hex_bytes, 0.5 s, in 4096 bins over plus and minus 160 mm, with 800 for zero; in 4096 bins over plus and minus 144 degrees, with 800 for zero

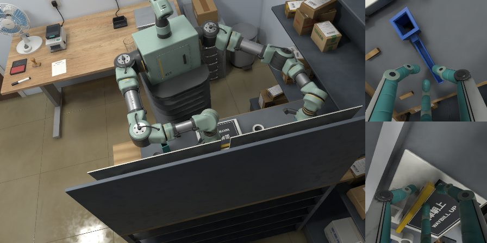R -9 1226 687, 3 100 0, -22 1 97, 45, tips 0 -31 146, 27 16 146, -25 14 146. L 402 1216 749, -9 100 -2, -21 0 98, 30, tips 0 23 147, 20 -11 147, -20 -12 147. Base. Camera 2137, -10 82 57, 99 12 0

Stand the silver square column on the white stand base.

7FE7F7770800800800AF28008008007F17F7800800800800800800800800800800CA3800800800800800800800800800800800800
